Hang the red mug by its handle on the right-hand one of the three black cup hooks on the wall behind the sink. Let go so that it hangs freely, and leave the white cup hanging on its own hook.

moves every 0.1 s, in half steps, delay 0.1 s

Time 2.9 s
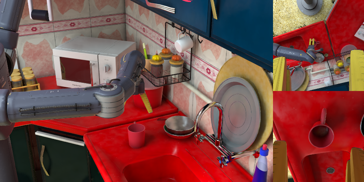C525 R494705618499600499600501509111e474647535 L444557630500600500482500598110e380540668

R504530503
hold
hold
hold
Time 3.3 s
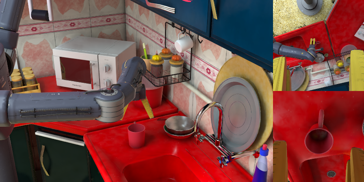C525 R494709618500600500600500508111e474649535 L444557630500600500482500598110e380540669

hold
R500522500
R500546500
R500564498
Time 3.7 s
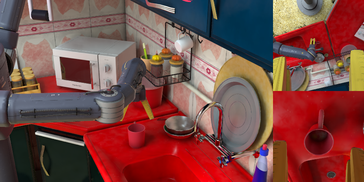C525 R494714618500600500600500508111e473652535 L444557629500600500482500598110e380540669

R502570498
R500562500
R500550500
R500534500
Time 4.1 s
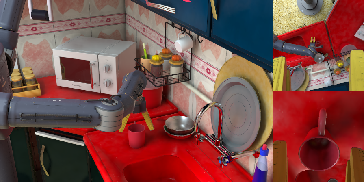C525 R494727618500600500600500508111e472660535 L444557630500600500482500598110e380540669

R500520500500500498460
R500510500500500498460
R500506500500500500460
hold
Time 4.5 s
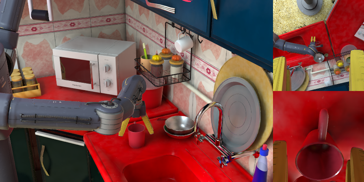C525 R494730618500600500600500508111e472662535 L444557629500600500482500598110e380540669

hold
R500498500500500500460
R500498500500500500460
R500500500500500500460
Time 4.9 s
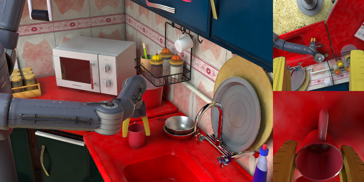C525 R494730618500600500600500508074e472662535 L444557629500600500482500598110e380540669

R500500500500500500490
R500498500500500500490
R500498500500500500490
R500498500500500500490
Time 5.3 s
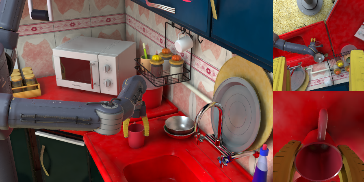C525 R494731618500600500600500508071e472662536 L444557629500600500482500598110e380540669

hold
hold
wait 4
R502472500500502500500e503490496
R504444498502506498500
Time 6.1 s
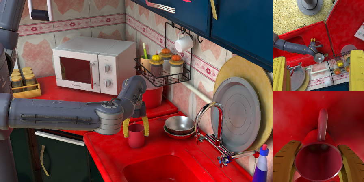C525 R494729618500600500600500508071e472662535 L444557630500600500482500598110e380540669

R507424495505516491500
R511416493506522487500
R517416490510526483500
R521418487512528480500
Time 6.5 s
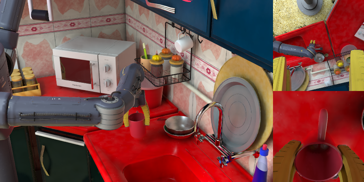C525 R498709616512599505599488490071e474652530 L444557630500600500482500598110e380540669

R524420485515528478500e505474461
R528420484515528478500
R532422482518528480500
R534422484518526480500e501462464
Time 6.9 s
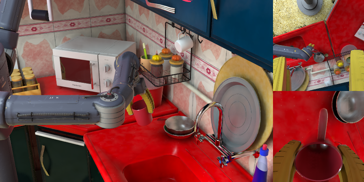C525 R503694613527596511592477470071e475646521 L444557630500600500482500598110e381540669

R536426481520526479500e501456464
R538426483522526479500e499460464
R542428481522526481500e497460464
R544430482522524481500e498460466
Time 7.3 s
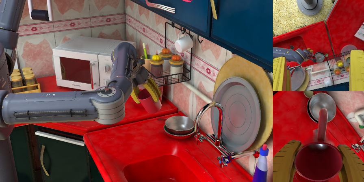C525 R512678609544588518580470448071e475637514 L444557629500600500482500598110e381540669

R546430482524524481500e496460466
R546432484526524481500e496466466
R550432484528522482500e494466469
R553432485528520482500e494472472
